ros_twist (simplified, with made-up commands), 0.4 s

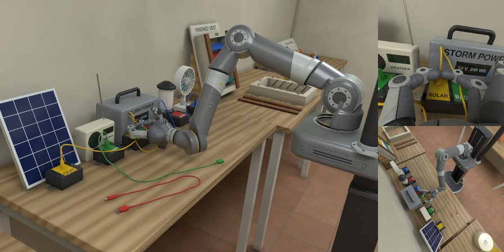R 767 194 87, 100 2 -5, 2 -100 8, 0, tips 0 -14 157, 30 123 159, 0 9 159, -30 123 158. Base. Camera -92 1257 646, 46 -81 -37, -85 -52 9

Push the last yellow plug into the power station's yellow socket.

twist: {linear: {x: 0.000, y: 0.000, z: -0.002}, angular: {x: 0.00, y: 0.00, z: 0.00}}
gripper: {position: 0.000}
thumb: {thumb_x: 0.000, thumb_y: 0.029, thumb_z: -0.021}
index: {index_x: 0.000, index_y: -0.022, index_z: 0.016}
middle: {middle_x: 0.000, middle_y: -0.037, middle_z: -0.037}
ring: {ring_x: 0.000, ring_y: -0.022, ring_z: 0.015}
cmd_vel: {linear: {x: 0.000, y: 0.000}, angular: {z: 0.000}}
